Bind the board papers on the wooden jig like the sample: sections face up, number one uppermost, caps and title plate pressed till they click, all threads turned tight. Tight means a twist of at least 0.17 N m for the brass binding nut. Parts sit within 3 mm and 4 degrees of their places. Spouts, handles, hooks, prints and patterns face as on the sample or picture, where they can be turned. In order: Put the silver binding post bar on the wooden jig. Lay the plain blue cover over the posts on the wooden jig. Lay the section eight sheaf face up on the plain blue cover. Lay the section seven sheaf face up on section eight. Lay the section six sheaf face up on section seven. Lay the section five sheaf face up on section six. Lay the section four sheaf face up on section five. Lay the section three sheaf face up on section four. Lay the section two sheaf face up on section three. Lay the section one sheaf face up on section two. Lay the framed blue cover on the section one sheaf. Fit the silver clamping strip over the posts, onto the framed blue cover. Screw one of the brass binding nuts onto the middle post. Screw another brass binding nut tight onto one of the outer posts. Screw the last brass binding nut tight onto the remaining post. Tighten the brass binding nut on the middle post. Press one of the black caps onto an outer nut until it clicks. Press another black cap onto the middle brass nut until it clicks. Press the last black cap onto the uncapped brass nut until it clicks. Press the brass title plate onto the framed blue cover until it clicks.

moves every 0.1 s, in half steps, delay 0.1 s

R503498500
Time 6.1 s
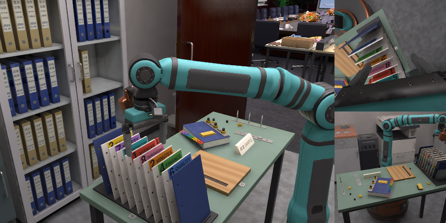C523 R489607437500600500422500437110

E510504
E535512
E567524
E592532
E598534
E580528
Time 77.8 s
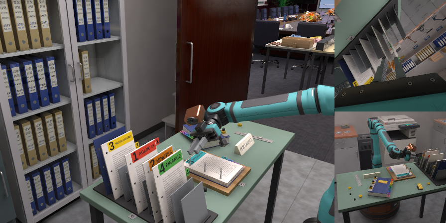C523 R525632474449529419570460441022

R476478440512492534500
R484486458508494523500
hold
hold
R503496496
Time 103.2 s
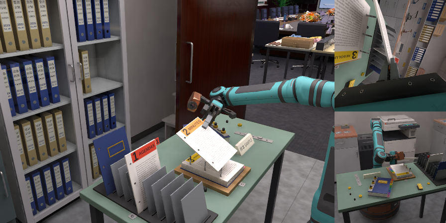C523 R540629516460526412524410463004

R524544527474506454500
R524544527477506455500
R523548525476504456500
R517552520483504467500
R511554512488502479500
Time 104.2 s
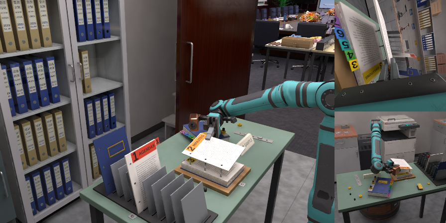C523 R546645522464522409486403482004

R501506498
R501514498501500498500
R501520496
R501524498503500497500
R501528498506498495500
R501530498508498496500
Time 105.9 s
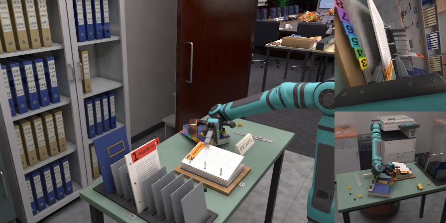C523 R545652522465527410484404478030

R505508503510500492500
R515512514514500490500
R526512533515500489500
R538506549
R546498561507500495500
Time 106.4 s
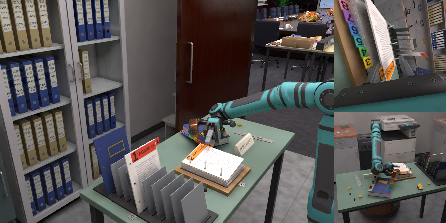C523 R548654525467534412479406472046

R538478551504500501500
R516450524506498508500
R487438491510496519500
R457442461514492531500
R441460444517492540476
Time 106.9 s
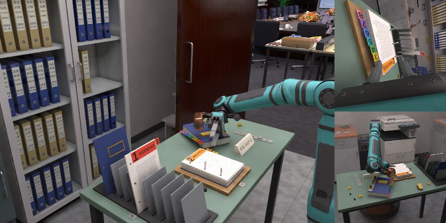C523 R551648531466537413483407467046

R431472436517490545500
R431476435517492546500
R430476433519492546500
R430476434518492546500
R430476434519492546500
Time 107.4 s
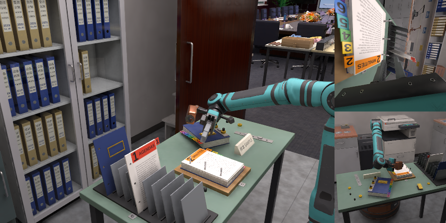C523 R538642519461537416513411456022

R430476434519492547500
R430476434519492547500
R430476434519492546500
R429476434518490548500
R429476434518490547500
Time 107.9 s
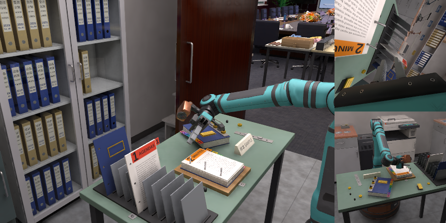C523 R524638506455534418542427447022

R428474434518490547500
R430474434517492546500
R430474433519492547500
R432476436519492547500
R434476435518492545500
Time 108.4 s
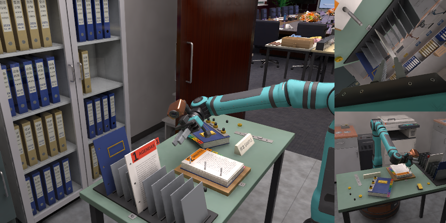C523 R509633493450530418566451442022

R440478442517494541500
R452480453514494534500
R467484468510496524500
hold
hold
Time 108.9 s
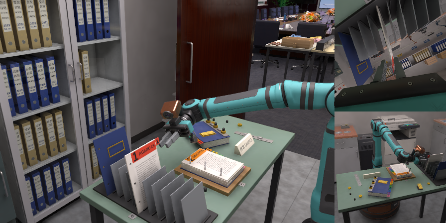C523 R499630484448526419577475442022

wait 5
R504498500
hold
hold
R495502485
R482506469
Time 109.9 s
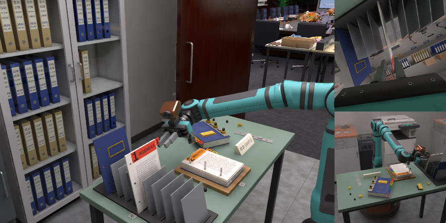C523 R498630483447525419578476442022

R471512452
R465514444
R468512445
R471510452
R482506469
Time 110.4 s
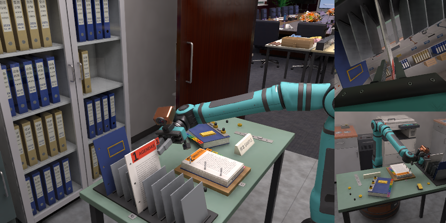C523 R492633473447526419578476442022

hold
hold
R504498498500502500478
hold
hold
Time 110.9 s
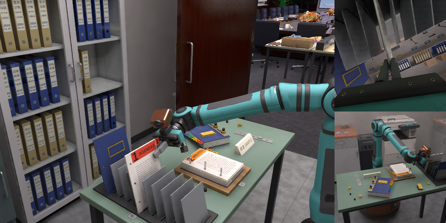C523 R490633471447526419577476441004

hold
R504494503
R508478516
R518458536
R535440565
R552430588499500503500
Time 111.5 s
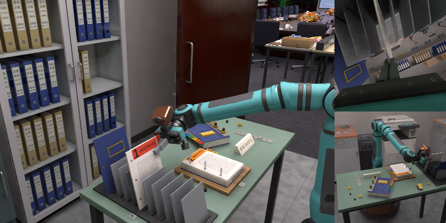C523 R492629475447526419577476441004

R564426604
R568424611
R572424614
R572426614
R574428615498500496500
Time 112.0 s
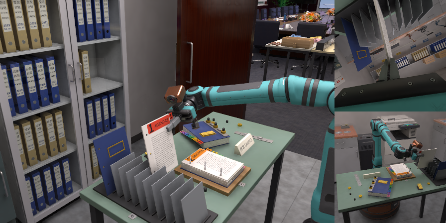C523 R505615497447525419577476441004

R574436610496500493500
R570464588490502480500
R560498561483504471500
R554524535477504460500
R547538521475506457500
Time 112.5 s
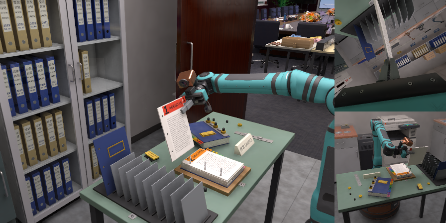C523 R518609513449526418572462442004

R546544514476506454500
R545546512475506454500
R545546512475506454500
R546546513474504455500
R544546512476504454500
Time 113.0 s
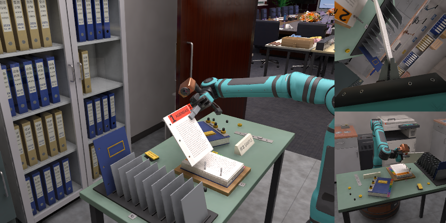C523 R527619516454527416553432449004

R544544511475504454500
R544544511475506454500
R545544512476506456500
R545544512477506456500
R545544514476506456500
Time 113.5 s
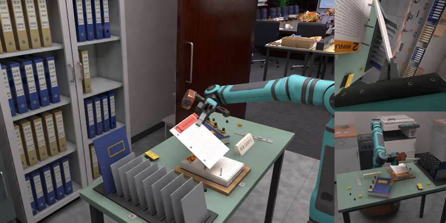C523 R535628519459526413527412461004

R544544511476504454500
R544544512474504455500
R543544512475504456500
R541546512478506458500
R533552508484504467500
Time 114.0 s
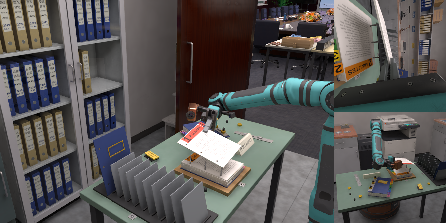C523 R543637522463523410497403477004

R522554505488502477500
R512540502
R506522499
hold
hold
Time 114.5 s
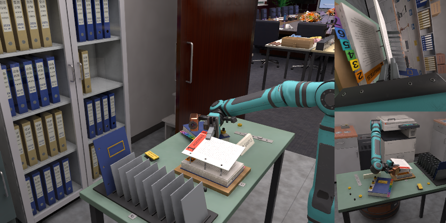C523 R546645523465522409487403482004

hold
hold
hold
hold
R499498498
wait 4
R502504499
R502512499501500498500
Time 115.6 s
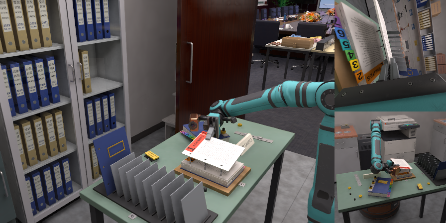C523 R546645522465522409487403482004

R502518499503500497500
R501520498
R501524496506500496500
R500526496506500496500
hold
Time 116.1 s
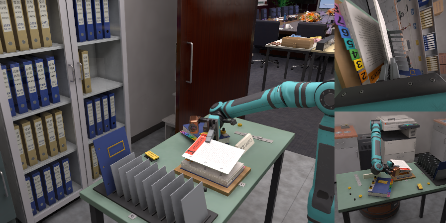C523 R546649522465524410485403480004

R501510498
hold
hold
hold
R501498498500500500526
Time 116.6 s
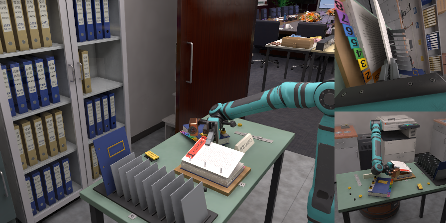C523 R546651522465526410484404478004

hold
hold
hold
R503498499501500498516
R503504502506500494500
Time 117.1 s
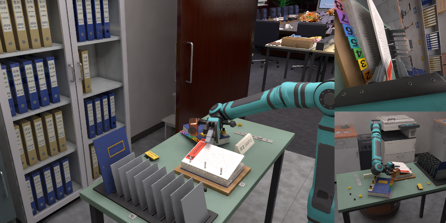C523 R546651522466526410484404478046

R508510507512500491500
R519512523515500490500
R531510540514500490500
R543502556
R544490560505500497500
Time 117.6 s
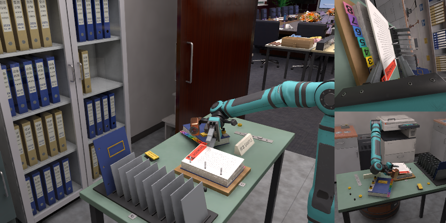C523 R549653527467535412478407471046

R522462542503500505500
R490440518507498514500
R447436490511494526500
R416448474516492535476
R397462467518490543500
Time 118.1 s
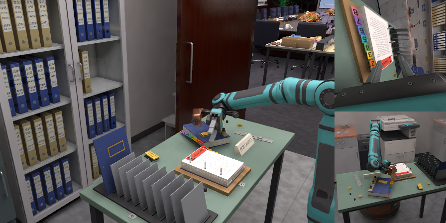C523 R546644531465537414488407465034

R391468466519492545500
R389468464519492546500
R388470464518492547500
R386470465518492549500
R386470465518492548500
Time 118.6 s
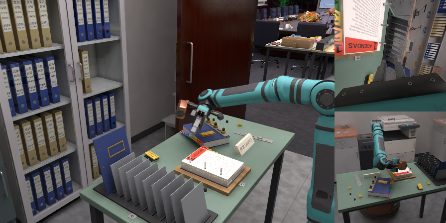C523 R524639525460536416519413454022

R389468465518492547500
R389468464519492546500
R388468464518492546500
R388468463518492547500
R389470464518492547500
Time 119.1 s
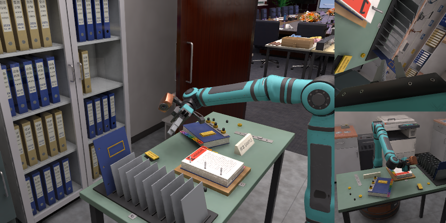C523 R502633518454534418547431446022

R388468465518492549500
R390468466518492548500
R387468465519492547500
R390468466519492547500
R396470468519492545500
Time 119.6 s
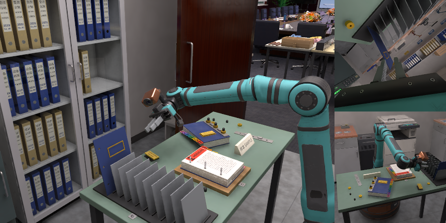C523 R480627511450529419569457442022

R413474471514494538500
R435478476511494528500
R461484486505498518500
hold
R496496497500500504500
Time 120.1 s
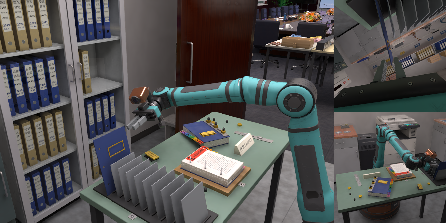C523 R467624507447525419578475442022

hold
hold
R503496501
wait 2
R505496502
R505496502
hold
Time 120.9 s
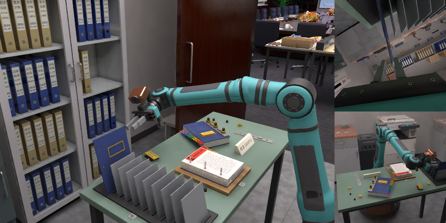C523 R466624507447525419578475442022

hold
hold
R492500484
R482506469
R470510450
R465514444
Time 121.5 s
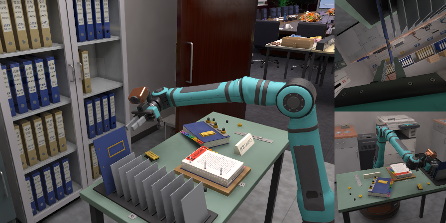C523 R465624504447525419578475442022

R468512445
R472510453
R483506470
hold
hold
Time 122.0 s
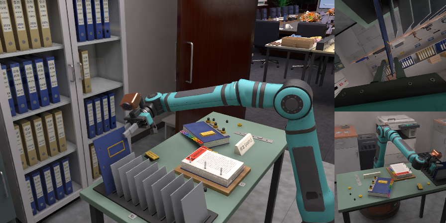C523 R459627495447525419578475442022

R504498498500500500478
hold
hold
hold
R504494503
R508478516
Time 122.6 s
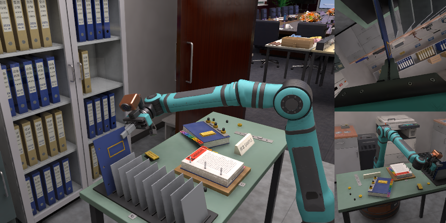C523 R459627495447525419578475442003

R517458534
R535438565
R551430589
R564426606
R570424613
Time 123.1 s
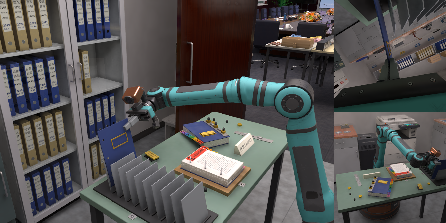C523 R464619505447525419578475442003

R571424614
R570424613
R574428613499502498500
R580438605496502493500
R585468576491502482500
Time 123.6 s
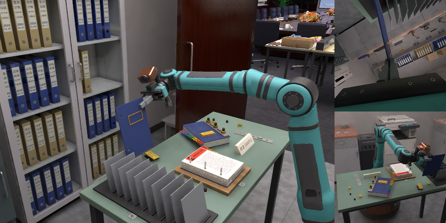C523 R477605528447525419577475442003

R588502540483504471500
R588532509478504462500
R587546493475506457500
R584552487476506454500
R583554485475506454500
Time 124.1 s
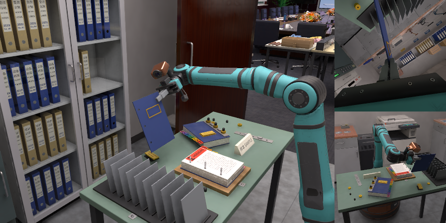C523 R494607534450526417568452444003

R581554485475504454500
R582552483474504455500
R582552486476504454500
R583552484476504454500
R583552484477506453500
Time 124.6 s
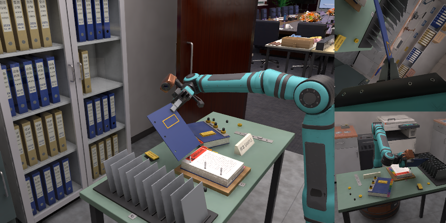C523 R510618532456527414546425453003

R581552483476506453500
R582552484476506454500
R581552485475504454500
R582552484475504454500
R581552485477504455500
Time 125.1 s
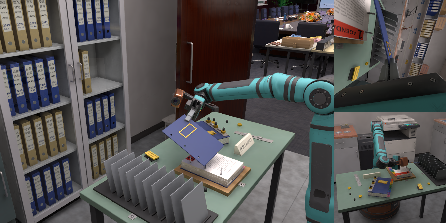C523 R526629529460525412517408466003

R580554482477504455500
R576556485478504458500
R558558488482504468500
R539556492488502479500
R521540496
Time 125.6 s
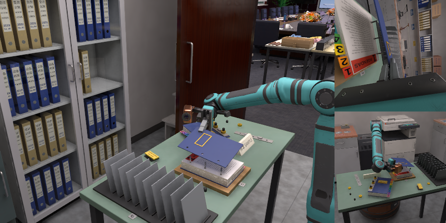C523 R540640526464522409490403480003

R508522498
hold
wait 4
R501498498
R499500496
hold
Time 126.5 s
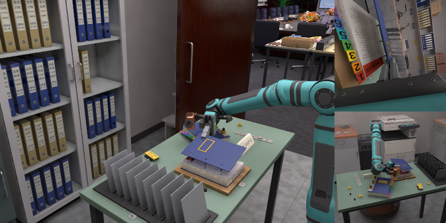C523 R541645526465522409487403482003

hold
hold
hold
R503504499499500497500
R500512500
R500518500501500496500
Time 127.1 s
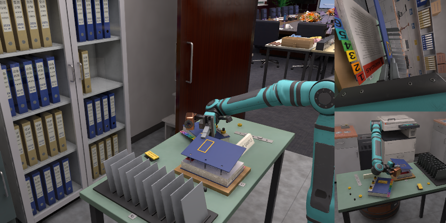C523 R541646526465522409486403482003

R501520498503500497500
R501520498505500495500
R501520496508500494500
R499514496
hold
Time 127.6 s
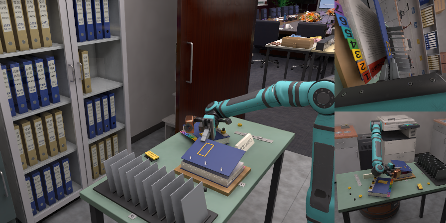C523 R541650526466526410483404479003

hold
hold
hold
R501498498500500500527
hold
hold
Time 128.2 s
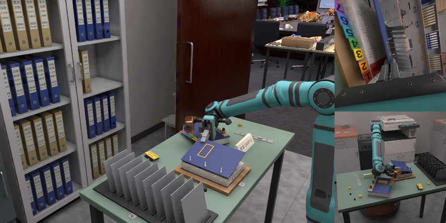C523 R541650525466526410483404478026

hold
R502502501504500497516
R504506505510500494500
R513510514515500490500
R524510529515500491500
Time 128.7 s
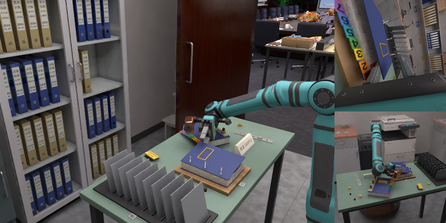C523 R541651526466529411482405476046

R536508546511500491500
R546502559
R548484561507500495500
R548460555511502496500
R552458553519502493500
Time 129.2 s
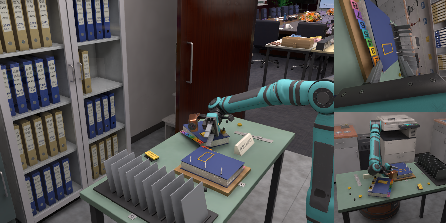C523 R548651536467537413477408470046

R562476557529502488500
R573500565538502484484
R579516574543502482500
R583520576546502480500
R584520579547504479500
